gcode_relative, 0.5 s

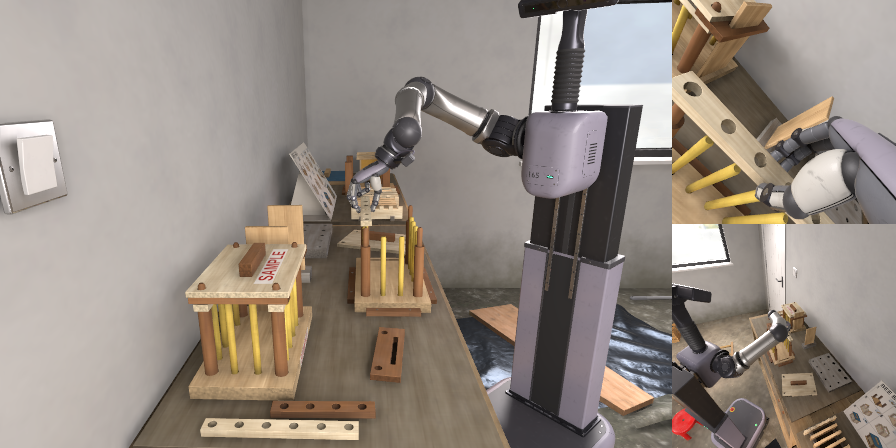R 574 -194 223, 0 1 -100, 76 -65 0, 19, tips 13 23 105, 20 55 106, 5 55 105, -8 36 47. Base. Camera 1243 582 483, -57 -77 -28, -80 60 -2

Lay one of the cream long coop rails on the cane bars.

G91 G1 X0.5 Y0.0 Z-19.2 A-0.6 B-1.0 C0.0 S4.9
